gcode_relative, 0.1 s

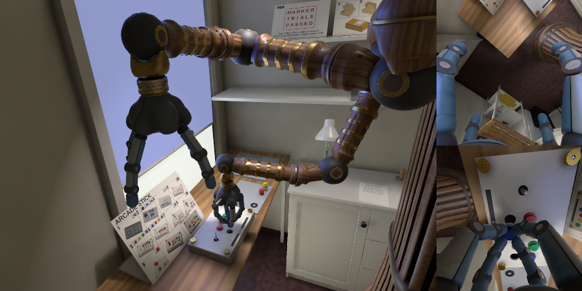R 603 58 965, -1 -1 -100, 67 -74 0, 20, tips 0 -19 178, 19 0 178, 0 20 178, -19 0 178. L 526 488 1449, 0 0 -100, 0 -100 0, 195, tips 0 110 179, 110 0 179, 0 -110 179, -110 0 179. Base. Camera 173 873 1722, 45 -80 -39, -88 -46 -7

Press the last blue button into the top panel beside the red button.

T1 G91 G1 X0.4 Y0.8 Z-7.7 A0.1 B-0.2 C-0.2 S5.1
